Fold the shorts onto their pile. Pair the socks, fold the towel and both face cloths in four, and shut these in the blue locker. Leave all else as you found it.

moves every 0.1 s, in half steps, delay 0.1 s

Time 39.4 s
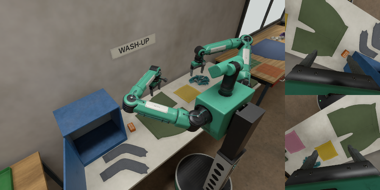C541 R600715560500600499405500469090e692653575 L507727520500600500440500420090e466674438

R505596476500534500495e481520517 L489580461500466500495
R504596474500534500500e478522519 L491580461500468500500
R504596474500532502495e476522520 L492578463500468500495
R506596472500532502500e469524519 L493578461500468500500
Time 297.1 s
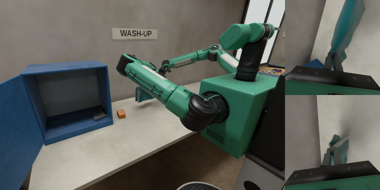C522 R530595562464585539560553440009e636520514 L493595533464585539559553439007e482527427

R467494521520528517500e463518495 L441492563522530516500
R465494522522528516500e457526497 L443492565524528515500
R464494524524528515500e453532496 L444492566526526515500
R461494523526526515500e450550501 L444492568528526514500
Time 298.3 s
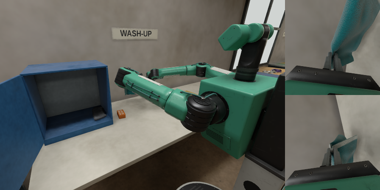C522 R512593574473553581519585451009e618552517 L466593564473553580519585450007e478544429

hold
hold
R504500499 L502498499503500501500
R504500499
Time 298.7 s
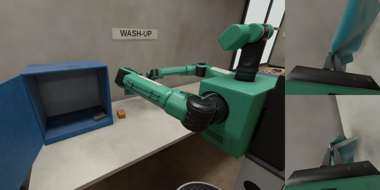C522 R512593575473553580520585450009e618552517 L466593565473553580520585450007e478544429

hold
hold
hold
hold
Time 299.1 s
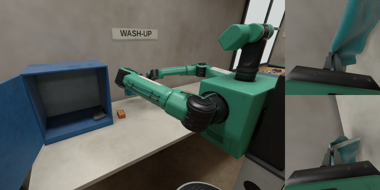C522 R512594575473553580520585450009e618552517 L466593565473553581519585451007e478544429

hold
hold
hold
hold
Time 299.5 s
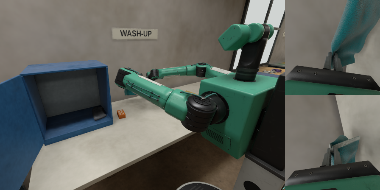C522 R512594575473553580520585450009e618552517 L466593565473553581519585451007e478544429

hold
hold
hold
hold
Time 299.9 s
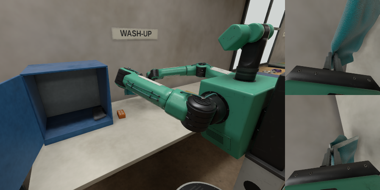C522 R512593575473553580520585450009e618552517 L466593565473553581519585451007e478544429

hold
hold
hold
hold
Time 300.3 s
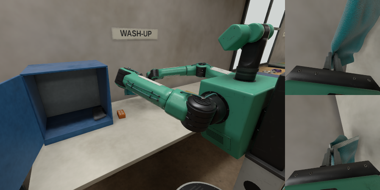C522 R512593575473553580520585450009e618552517 L466593565473553581519585451007e478544429

hold
hold
hold
hold
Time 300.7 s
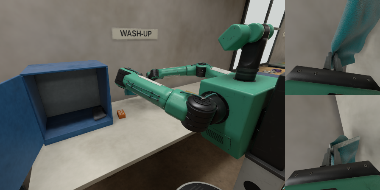C522 R512593575473553580520585450009e618552517 L466593565473553581519585451007e478544429

hold
hold
hold
hold
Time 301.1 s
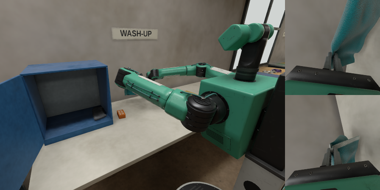C522 R512593575473553580520585450009e618552517 L466593565473553581519585451007e478544429

hold
B497501500
B489502502
B477504504
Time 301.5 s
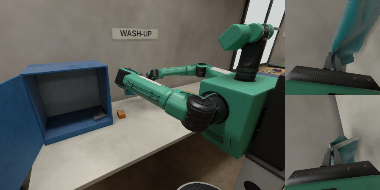C522 R512594574473553580520584450009e618552516 L466594564473553581519585451007e478544429

B465507505
B454509506
B446511508
B439512510
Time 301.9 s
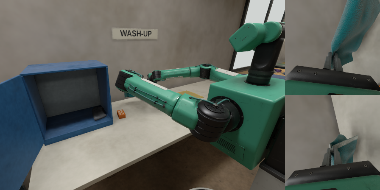C522 R514593557472553580520585451009e621552504 L468593547472553580520585451007e482544414

B435513510
B433513510
B433513510
L504498499 B435513510
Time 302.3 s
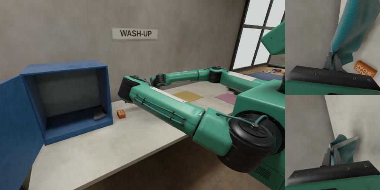C522 R518593528470553579522585451009e626552479 L473593516470553579521585452007e490544385

B439512509
B446511508
B454509507
B463507506
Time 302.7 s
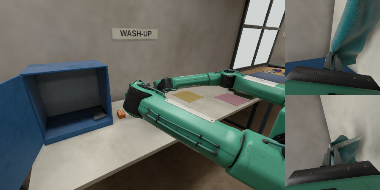C522 R523593502468553578523585452009e632552454 L478593489468553579523585452007e498544358

B475505504
B487503502
B497504502
B504512507
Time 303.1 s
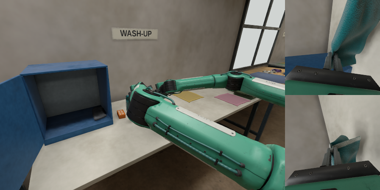C522 R524593492467553578523585452009e634552443 L479593479467553578523585453007e503545345

B509524513
B513537519
B516547524
B518556529
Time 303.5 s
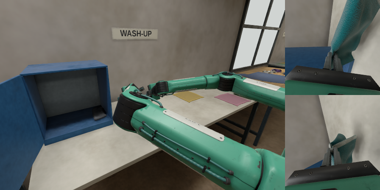C522 R506593485463553576525585453009e621552441 L461593469463553577525585453007e493544338

B519561531
B520564533
B521563533
B520561532
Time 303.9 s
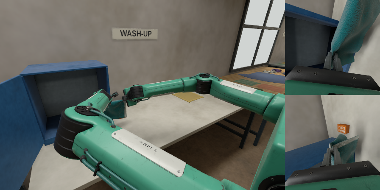C522 R464594463457553573529585455009e585552430 L422594444457553573529585456007e466544317

B518555529
B515547525
B512537520
B509526514
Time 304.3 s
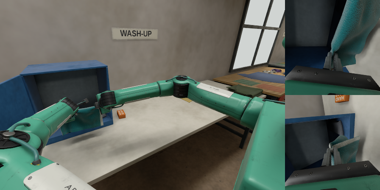C522 R430594441452553570533585458009e552552418 L389594418451553570532585459007e442544294

B505513507
hold
hold
hold
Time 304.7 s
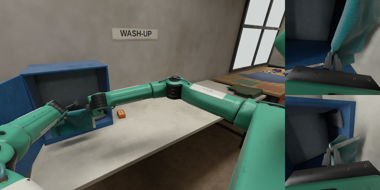C522 R423593436450553569533585459009e542552414 L383593413450553569533585459007e436544287

hold
hold
hold
hold
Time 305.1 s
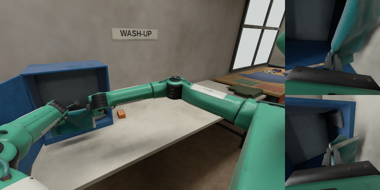C522 R423594436450553568533585459009e542552414 L382594412450553569533585459007e436544287

hold
hold
hold
hold
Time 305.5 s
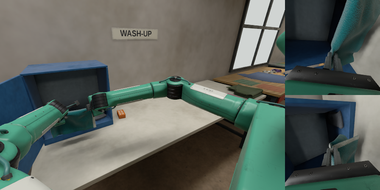C522 R423593436450553568533585459009e542552414 L383593413450553569533585459007e436544287

hold
hold
hold
hold
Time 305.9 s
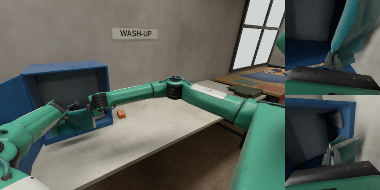C522 R423593436450553568533585459009e542552414 L383593413450553569533585459007e436544287

hold
hold
hold
hold
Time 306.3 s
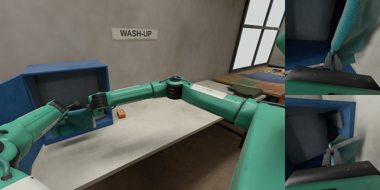C522 R423593436450553568533585459009e542552414 L383593413450553569533585459007e436544287

hold
hold
hold
hold
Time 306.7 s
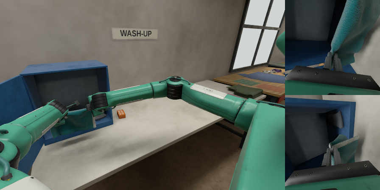C522 R423593436450553568533585459009e542552414 L383593413450553569533585459007e436544287

hold
hold
hold
hold
B504499500
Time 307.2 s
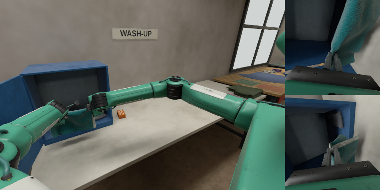C522 R423593436450553568533585459009e542552414 L383593413450553569533585459007e436544287

B512497500
B521495500
B529493500
B537492500
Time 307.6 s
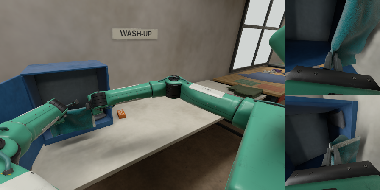C522 R421593439450553569533585459009e539552417 L380593416450552569533585459007e433544291

B544490500
B548489499
B549488499
B550488500
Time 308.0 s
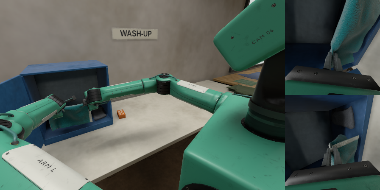C522 R411594454450553569533585459009e529552432 L370594431450553569533585459007e423544306

B550488500
B547489500
B542490499
B536492500
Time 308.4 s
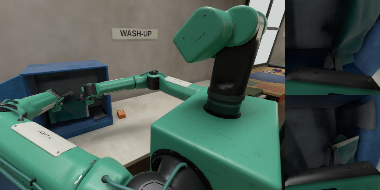C522 R399594472450553569533585458009e518552449 L358594449450553569533585459007e411544323

B529493500
B521495500
B512497499
hold
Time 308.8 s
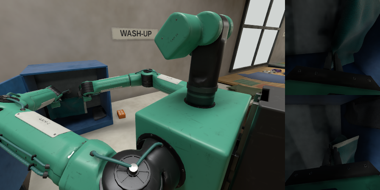C522 R392594483450553569533585458009e511552460 L351594459450553569533585459007e404544333

hold
hold
hold
hold
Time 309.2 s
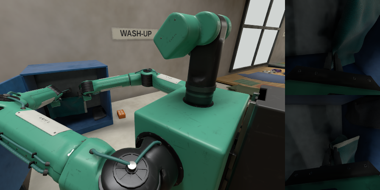C522 R392593483450553569533585459009e510552461 L351593460450552569533585459007e403544334

hold
hold
hold
hold
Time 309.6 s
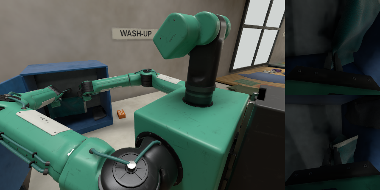C522 R391594484450553569533585458009e510552461 L351594461450553569533585459007e403544335

hold
hold
hold
hold
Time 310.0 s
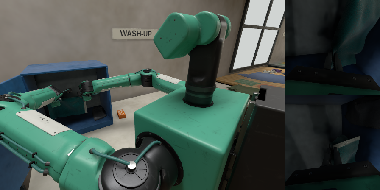C522 R391593484450553569533585458009e510552461 L351593460450553569533585459007e403544335

hold
hold
hold
hold
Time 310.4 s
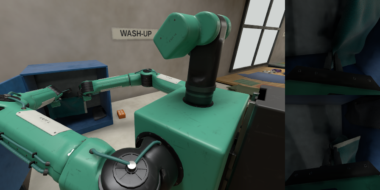C522 R391593484450553569533585459009e510552461 L351593460450553569533585459007e403544335

hold
hold
hold
hold
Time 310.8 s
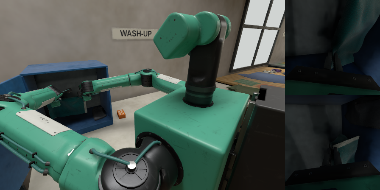C522 R391593484450553569533585459009e510552461 L351593460450553569533585459007e403544335

hold
hold
hold
hold
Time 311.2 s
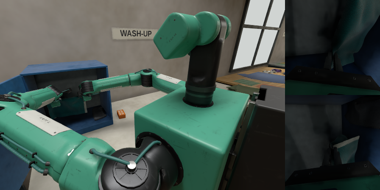C522 R391593484450553569533585459009e510552461 L351593460450553569533585459007e403544335

hold
hold
hold
hold
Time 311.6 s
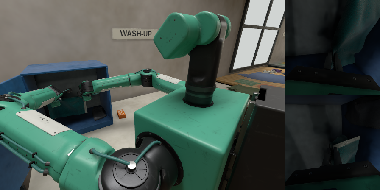C522 R391593484450553569533585459009e510552461 L351593460450553569533585459007e403544335

hold
R492500515503498501500 L494500514503498501500
R483504531505498503500 L485504530505498503500
R479512540506498504500 L481512540506498504500
